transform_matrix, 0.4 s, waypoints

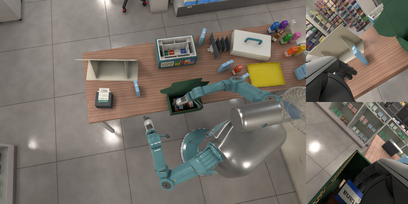R 432 67 829, 0 0 -100, 45 89 0, 37, tips 16 19 125, 22 71 126, 4 70 126. L 418 361 981, 8 -3 -100, -96 26 -8, 96, tips 15 12 123, 21 -106 124, 4 -106 125. Base. Camera 221 487 2278, 23 -18 -96, -60 -80 0
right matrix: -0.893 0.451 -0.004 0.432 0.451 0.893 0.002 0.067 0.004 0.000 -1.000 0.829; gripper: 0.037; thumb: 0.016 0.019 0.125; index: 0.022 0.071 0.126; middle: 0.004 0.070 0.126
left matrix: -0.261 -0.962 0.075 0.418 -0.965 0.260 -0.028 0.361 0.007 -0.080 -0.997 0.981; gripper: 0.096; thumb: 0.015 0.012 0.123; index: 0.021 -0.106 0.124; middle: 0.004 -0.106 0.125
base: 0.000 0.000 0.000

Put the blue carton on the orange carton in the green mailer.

right matrix: -0.891 0.453 -0.007 0.432 0.453 0.891 0.003 0.068 0.008 0.000 -1.000 0.818; gripper: 0.023; thumb: 0.016 0.031 0.123; index: 0.021 0.064 0.124; middle: 0.004 0.064 0.124
left matrix: -0.261 -0.962 0.076 0.418 -0.965 0.260 -0.028 0.361 0.007 -0.080 -0.997 0.981; index: 0.021 -0.105 0.124
